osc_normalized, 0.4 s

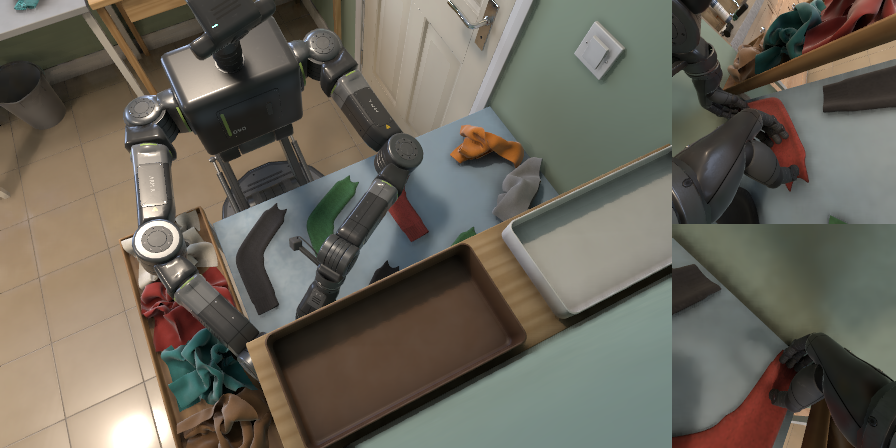R 761 -165 19, 0 0 -100, 99 14 0, 43, tips 15 18 124, 21 76 125, 4 76 125, -12 77 122, -28 79 109. L 584 -68 18, 0 1 -100, -53 85 1, 44, tips 15 -17 125, 21 -76 125, 4 -76 125, -12 -77 122, -28 -78 109. Base. Camera 807 -83 1043, -37 15 -92, 44 90 -3

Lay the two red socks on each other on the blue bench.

[0.001, 0.002, -0.011, 0.000, 0.000, 0.000, 0.10, 0.000, 0.000, 0.000, 0.000, 0.000, 0.000, 0.000, 0.000, 0.000, 0.000, 0.000, 0.000, 0.000, 0.000, 0.000, -0.001, 0.004, -0.014, 0.000, 0.000, 0.000, 0.09, 0.000, 0.000, 0.000, 0.000, 0.000, 0.000, 0.000, 0.000, 0.000, 0.000, 0.000, 0.000, 0.000, 0.000, 0.000, 0.000, 0.000, 0.000]
